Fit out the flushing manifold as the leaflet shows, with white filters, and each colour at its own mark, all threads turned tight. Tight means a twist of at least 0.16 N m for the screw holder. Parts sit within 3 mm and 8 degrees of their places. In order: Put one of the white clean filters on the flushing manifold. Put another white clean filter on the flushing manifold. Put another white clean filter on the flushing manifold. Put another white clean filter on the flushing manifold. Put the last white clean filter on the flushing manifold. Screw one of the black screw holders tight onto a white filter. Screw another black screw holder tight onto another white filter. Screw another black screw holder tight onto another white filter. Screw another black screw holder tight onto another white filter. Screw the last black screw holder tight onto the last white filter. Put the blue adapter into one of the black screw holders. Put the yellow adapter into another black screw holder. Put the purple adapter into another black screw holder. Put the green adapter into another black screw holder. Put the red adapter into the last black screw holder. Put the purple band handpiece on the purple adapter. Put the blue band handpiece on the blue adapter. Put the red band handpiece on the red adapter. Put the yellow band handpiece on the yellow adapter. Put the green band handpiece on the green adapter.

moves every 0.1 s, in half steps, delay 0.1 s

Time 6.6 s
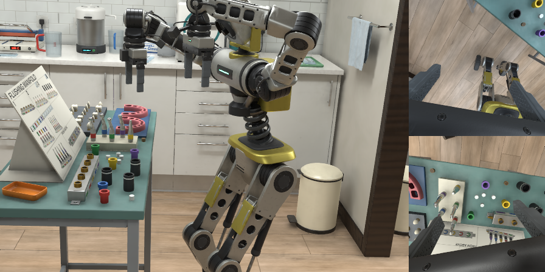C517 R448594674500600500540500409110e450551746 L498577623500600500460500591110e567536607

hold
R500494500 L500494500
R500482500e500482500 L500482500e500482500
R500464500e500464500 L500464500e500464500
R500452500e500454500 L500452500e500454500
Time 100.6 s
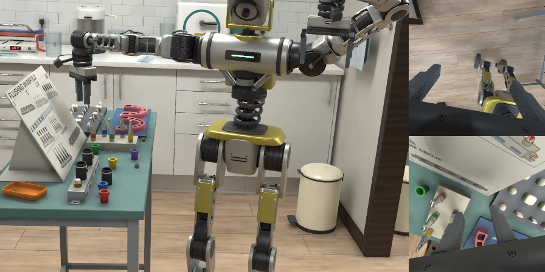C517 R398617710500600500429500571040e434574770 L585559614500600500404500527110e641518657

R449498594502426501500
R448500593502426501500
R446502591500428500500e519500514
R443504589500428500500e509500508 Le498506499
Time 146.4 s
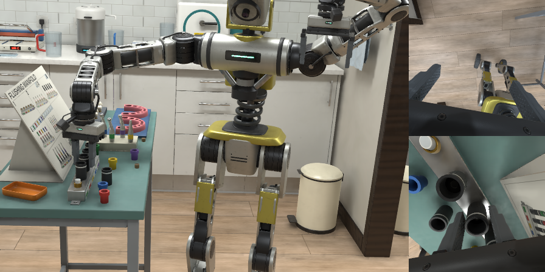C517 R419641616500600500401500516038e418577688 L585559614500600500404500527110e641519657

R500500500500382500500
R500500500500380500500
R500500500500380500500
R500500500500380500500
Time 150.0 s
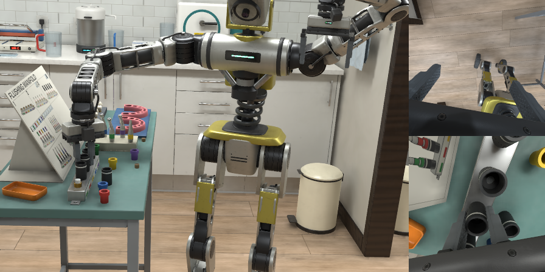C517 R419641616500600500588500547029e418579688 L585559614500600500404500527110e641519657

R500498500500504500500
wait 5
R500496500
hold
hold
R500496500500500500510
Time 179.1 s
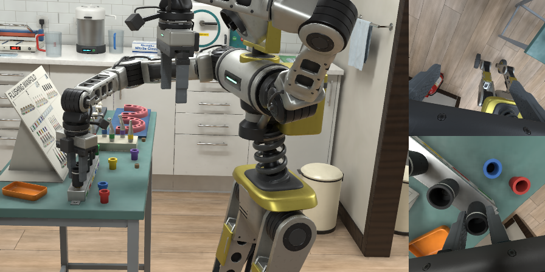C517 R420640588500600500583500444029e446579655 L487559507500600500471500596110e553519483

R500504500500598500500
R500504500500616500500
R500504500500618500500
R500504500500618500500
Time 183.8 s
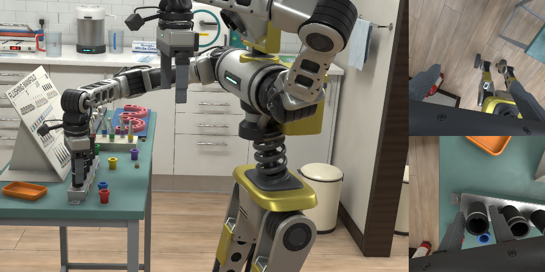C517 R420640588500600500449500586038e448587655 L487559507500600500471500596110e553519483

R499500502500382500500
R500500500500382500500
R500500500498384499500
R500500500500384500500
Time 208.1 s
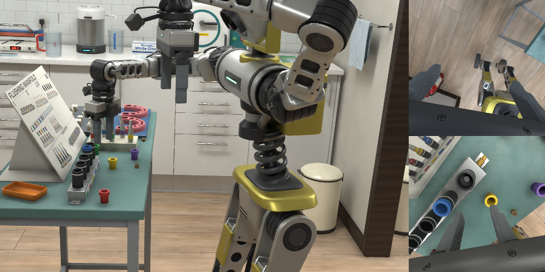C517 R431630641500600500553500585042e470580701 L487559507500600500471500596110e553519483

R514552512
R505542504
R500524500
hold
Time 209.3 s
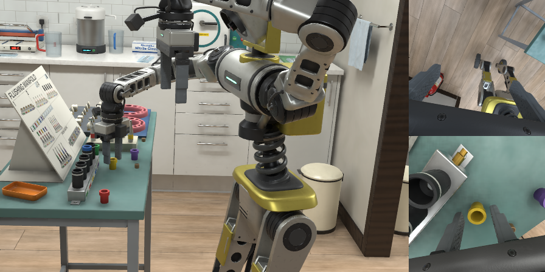C517 R435647644500600500553500585042e475584704 L487559507500600500471500596110e553519483

hold
R500500500500500500460
R500498500500500500460
R500498500500500500460
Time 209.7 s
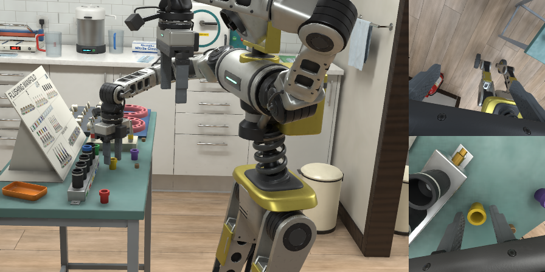C517 R435648644500600500553500585027e475584704 L487559507500600500471500596110e553519483

hold
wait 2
R501484490
R503464479
R501448456e472492478
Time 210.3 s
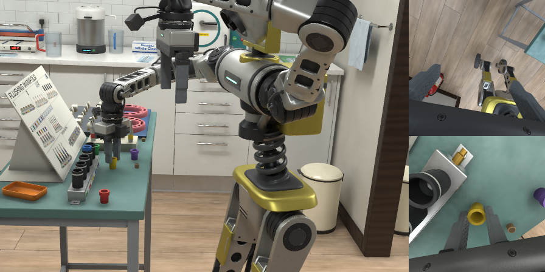C517 R435646643500600500553500585026e474584703 L487559507500600500471500596110e553519483

R498442439
R488438428
R476440428
R457444433
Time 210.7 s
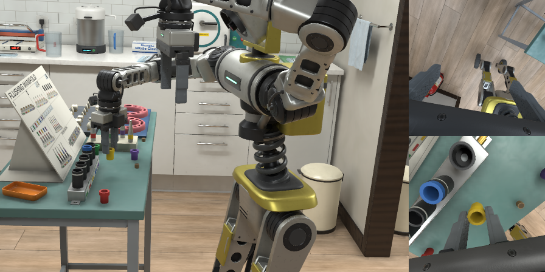C517 R434634631500600500553500585026e466583696 L487559507500600500471500596110e553519483

R447452440
R443466453
R448482468
R466502484
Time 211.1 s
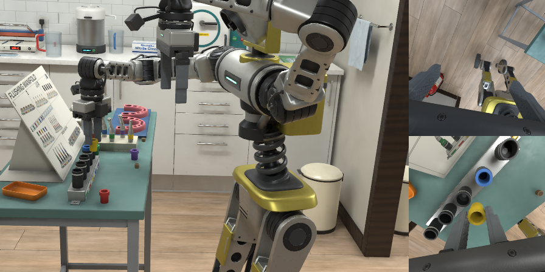C517 R423624618501600500553500585026e455582682 L486559507500600500471500596110e553519483

R486518495
R496516499
hold
hold
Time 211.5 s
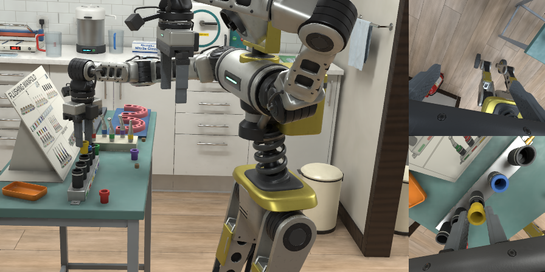C517 R419625616500600500553500585026e454583678 L487559507500600500471500596110e553519483

hold
R502506501
R500512503
R499514502
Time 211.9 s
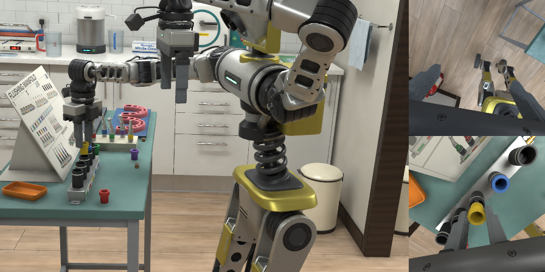C517 R419626616500600500553500585026e454583678 L487559507500600500471500596110e553519483

R500510500
R501510498
R500510500
R500508500
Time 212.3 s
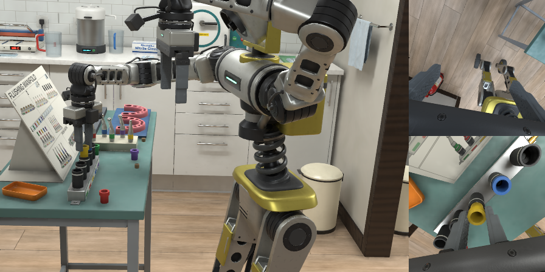C517 R419629616500600500553500585026e454584678 L487559507500600500471500596110e553519483

hold
R500500500
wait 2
R500506500
R500514500
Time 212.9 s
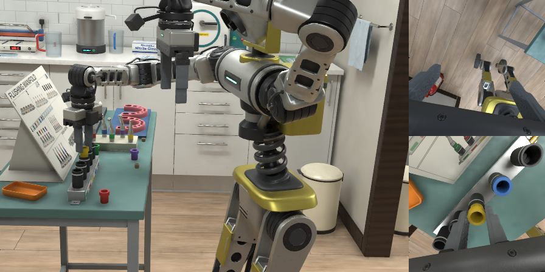C517 R419629616500600500553500585026e454584679 L487559507500600500471500596110e553519483

R500518500
R500516500
R500510500
R500506500
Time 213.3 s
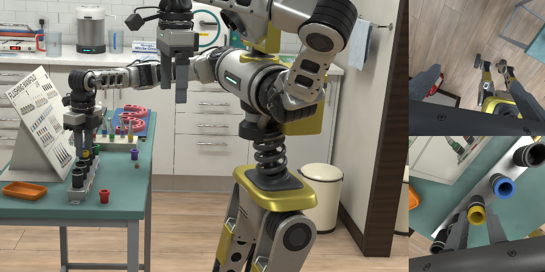C517 R419633616500600500553500585026e455585679 L487559507500600500471500596110e553519483

R500504500
R500502500500500500513
hold
hold
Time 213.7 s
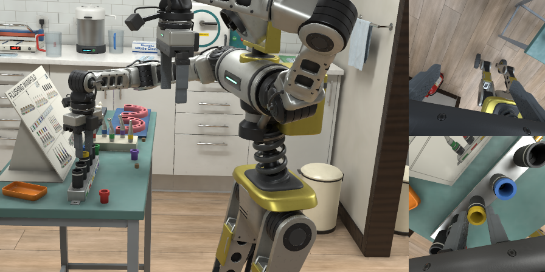C517 R419633616500600500553500585039e455586679 L487559507500600500471500596110e553519483

hold
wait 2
R502484501
R505468507
R516468527
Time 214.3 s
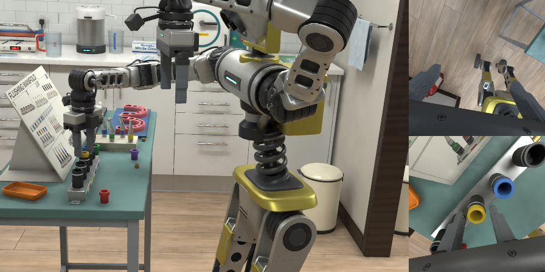C517 R419631617500600500553500585039e455585679 L486559507500600500471500596110e553519483

R529478552
R541490571
R546500581
R549506583
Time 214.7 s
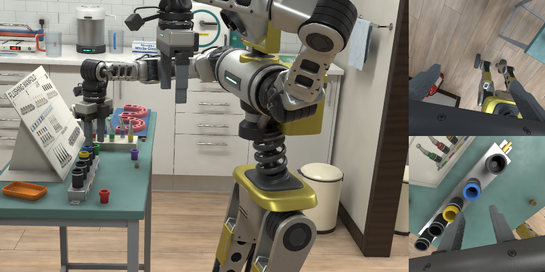C517 R426627629500600500553500585039e460583689 L487559507500600500471500596110e553519483

R549510583
R549516583
R549518583
R549522583
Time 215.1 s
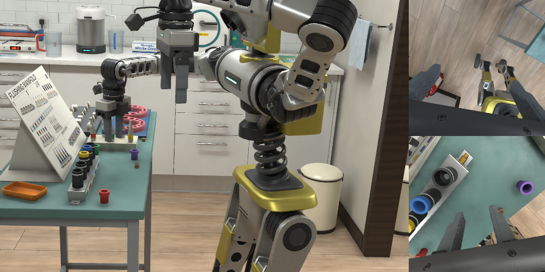C517 R437630647500600500553500585039e475578705 L487559507500600500471500596110e553519483

R548528582
R542534574
R537538561
R522538538
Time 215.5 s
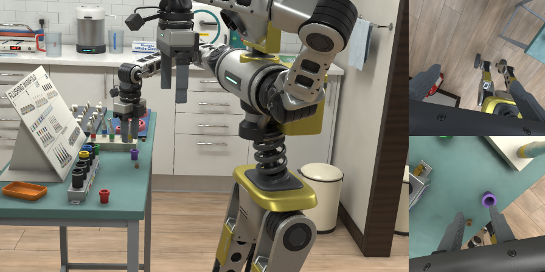C517 R447636663500600500553500585039e492568716 L487559507500600500471500596110e553519483

R508532515
R502518504
hold
R500500500
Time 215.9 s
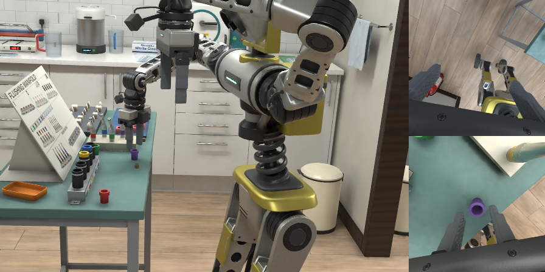C517 R449642667500600500553500585039e496566718 L486559507500600500471500596110e553519483

hold
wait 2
R500514500
R500528500
R500528500
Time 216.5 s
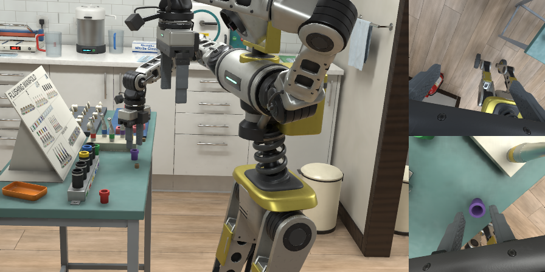C517 R449643667500600500553500585039e496566717 L487559507500600500471500596110e553519483

R500518500
R501510498
hold
R500500500
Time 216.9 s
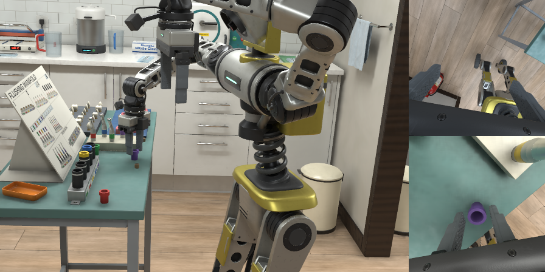C517 R449648667500600500553500585039e495568717 L487559507500600500471500596110e553519483

R500500500500500500461
hold
hold
hold
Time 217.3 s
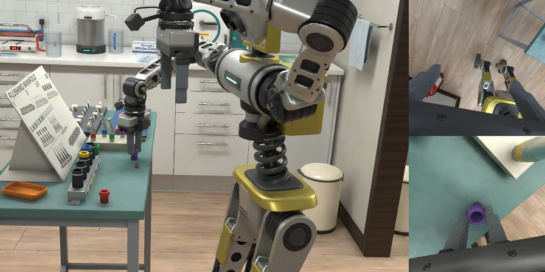C517 R449648667500600500553500585027e495568717 L487559507500600500471500596110e553519483

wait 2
R491478495
R481458486
R463444473
R445440460
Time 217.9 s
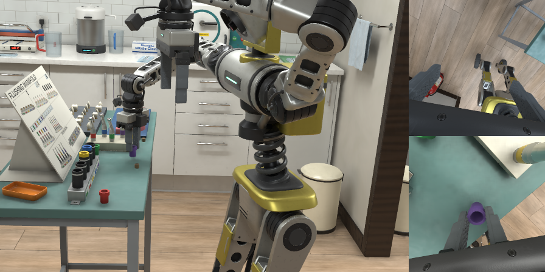C517 R447643665500600500553500585026e494568717 L487559507500600500471500596110e553519483

R433440452
R430444449e429528459
R427448447e426522451
R427454447e427520444
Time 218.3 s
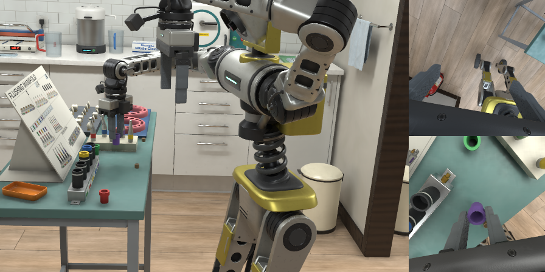C517 R434630656501600500553500585026e481575710 L486559507500600500471500596110e553519483

R433468452
R445482460
R466504475
R485520490
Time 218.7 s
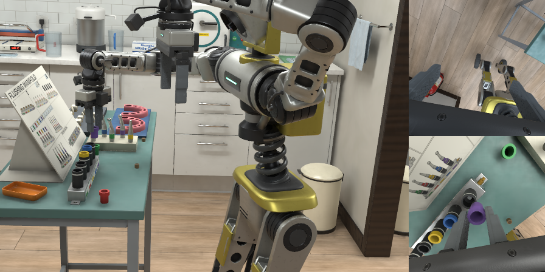C517 R419623646501600500553500585026e467578699 L486559507500600500471500596110e553519484

R496516499
R500506500
hold
hold
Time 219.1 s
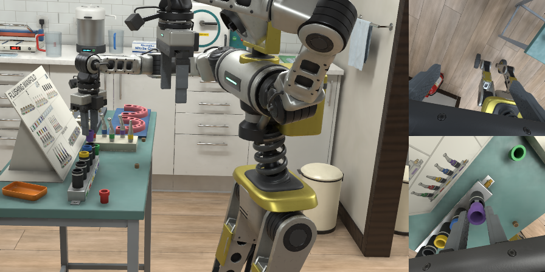C517 R417625644500600500553500585026e466579697 L487559507500600500471500596110e553519484

R500506500
R500510500
R500512500
R500512500
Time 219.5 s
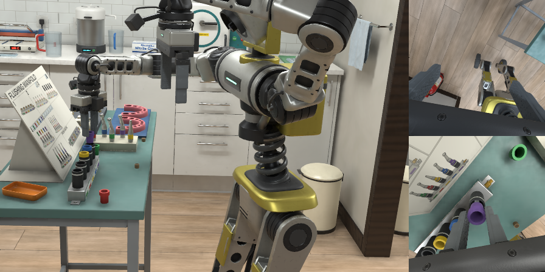C517 R418627644500600500553500585026e466580697 L487559507500600500471500596110e553519484

R500510500
R500510500
hold
hold
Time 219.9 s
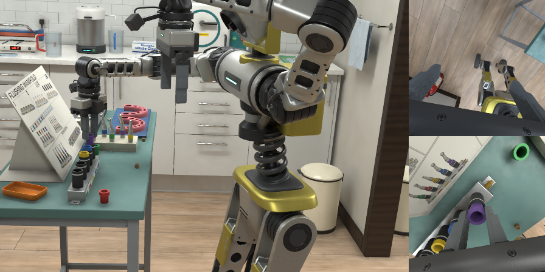C517 R418629644500600500553500585026e466580697 L487559507500600500471500596110e553519483

hold
R500508500
R500514500
R502516501
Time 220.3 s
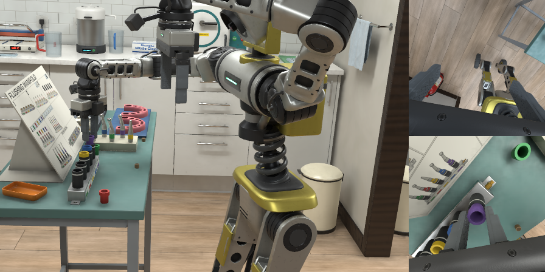C517 R418630644500600500553500585026e466581697 L487559507500600500471500596110e553519483

R500516500
R500512500
R500506500
R500502500
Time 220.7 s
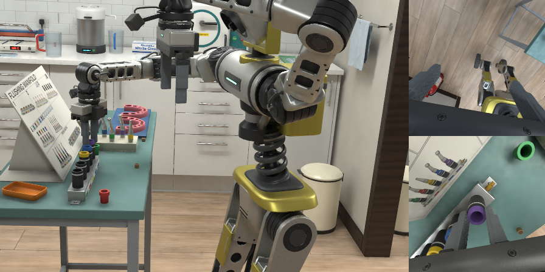C517 R418633644500600500553500585026e467582697 L487559507500600500471500596110e553519483

R500502500500500500513
hold
R500500500
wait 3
R500484503500502500500
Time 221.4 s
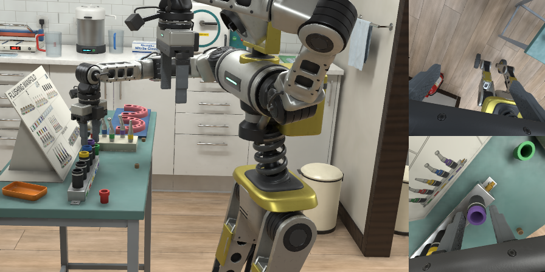C517 R418633644500600500553500585039e467582697 L487559507500600500471500596110e553519483

R499468510500508500500
R497472537500526500500
R494488567500548500500
R493508590500562500500
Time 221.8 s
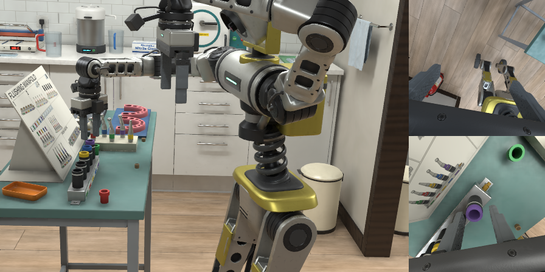C517 R417629648500600500560500580039e468580699 L487559507500600500471500596110e553519483

R492522600500568500500
R492540594500566500500
R494550580500556500500
R496550550502534501500
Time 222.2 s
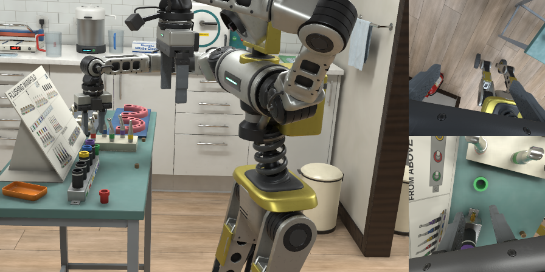C517 R416633668500600500591500542039e477577707 L487559507500600500471500596110e553519483

R498542520502514501500
R500524503
R500508500
R500500500500500500500
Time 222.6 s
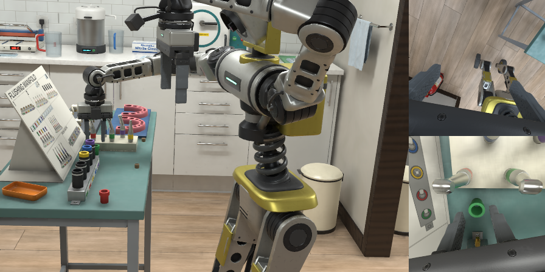C517 R416642675500600500596500527039e479578708 L487559507500600500471500596110e553519483

hold
R498502499
R498514499
R501526498
R502526501
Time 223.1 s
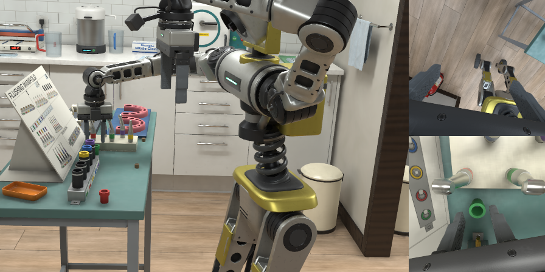C517 R416643674500600500596500527039e479579708 L487559507500600500471500596110e553519483

R502520501
R500510500
hold
hold
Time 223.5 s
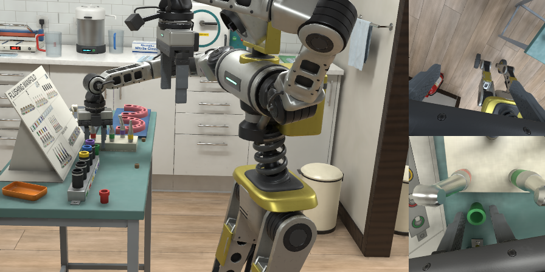C517 R416648675500600500596500527039e479580708 L487559507500600500471500596110e553519483

R500500500500500500461
hold
hold
hold
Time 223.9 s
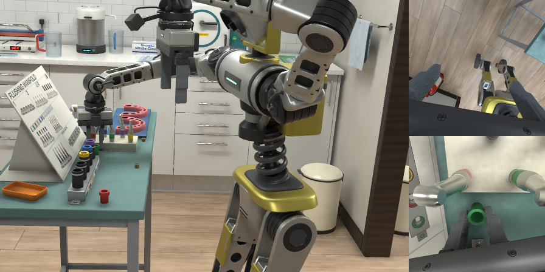C517 R416648675500600500596500527026e479580708 L487559507500600500471500596110e553519484

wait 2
R494482489500498500500
R488466474500494500500
R477460448500488500500
R468460424500482500500
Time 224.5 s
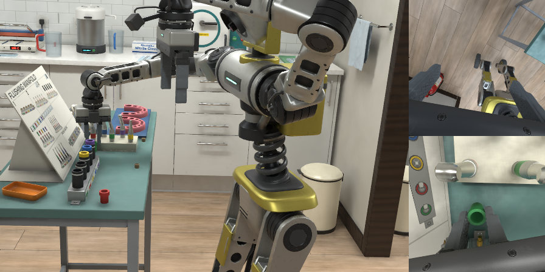C517 R414643671500600500595500530026e477580707 L487559507500600500471500596110e553519484

R467460410500478500500
R470464404500476500500
R477466402500476500500
R484468400500476500500e449494437
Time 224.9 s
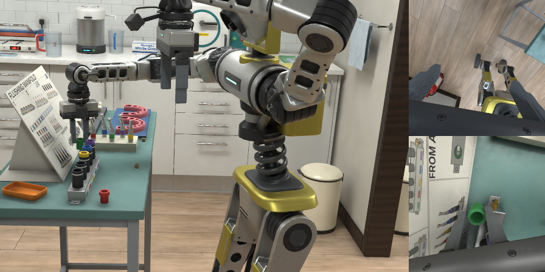C517 R407635651500600500589500546026e466583696 L487559507500600500471500596110e553519484

R491470399500476500500e456492438
R499470398500476500500
R508474397500474500500
R515476398500474500500
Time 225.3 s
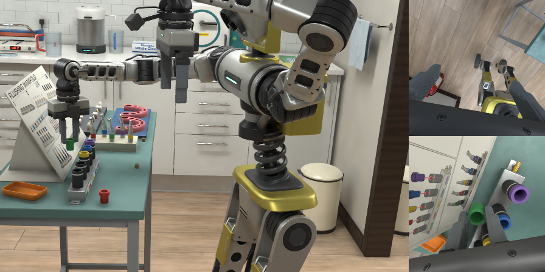C517 R405628629500600500579500561026e456582682 L487559507500600500471500596110e553519483

R523478398500476500500
R530478399499476502500
R538482403499476502500
R544486405500476500500
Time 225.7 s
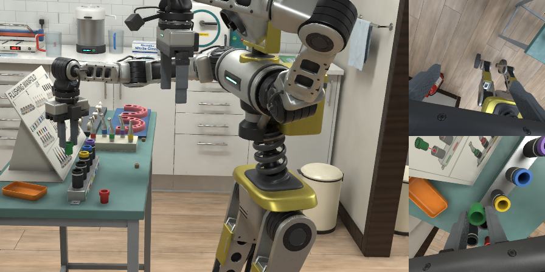C517 R410623607500600500566500575026e449581668 L487559507500600500471500596110e553519483

R546496415498478499500
R542504431498482499500
R527516457500488500500
R513522482
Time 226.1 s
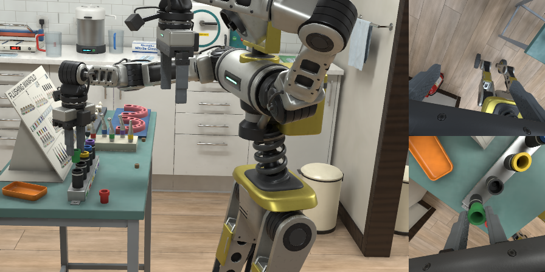C517 R419623590500600500554500584026e447581656 L487559507500600500471500596110e553519483

R504518495
hold
hold
hold
R499504502
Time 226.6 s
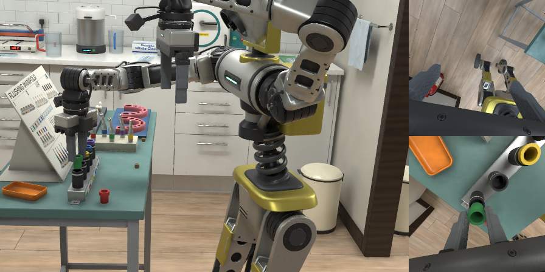C517 R420626588500600500553500585026e447583654 L487559507500600500471500596110e553519483

R499510502
R499512502
R499510502
R500510500
